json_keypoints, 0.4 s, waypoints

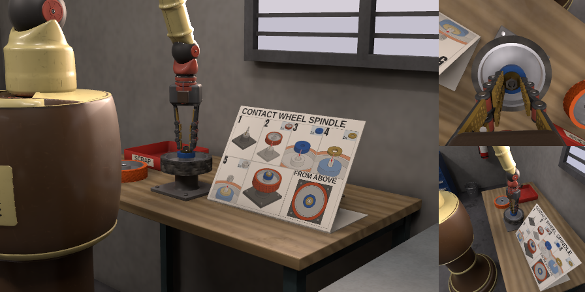R 498 -159 153, -1 0 -100, -21 98 0, 27. Base. Camera -1100 -894 512, 91 36 -21, 36 -93 0
{"arm": {"points": [498.9, -159.8, 272.8, 503.1, -182.7, 152.8, 493.1, -136.3, 152.9]}, "base": [0.0, 0.0, 0.000]}

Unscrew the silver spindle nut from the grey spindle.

{"arm": {"points": [499.7, -159.4, 273.2, 502.2, -174.9, 153.2, 495.4, -143.2, 153.3]}, "base": [0.0, -0.3, 0.000]}
